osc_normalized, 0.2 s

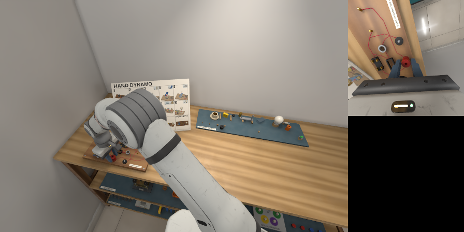R 327 554 46, 0 0 -100, -98 22 0, 30. Base. Camera 3 169 730, 69 16 -71, 23 -97 0

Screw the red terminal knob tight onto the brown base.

[-0.006, -0.001, -0.003, 0.000, 0.000, 0.153, 0.30, 0.000, 0.000, 0.000]
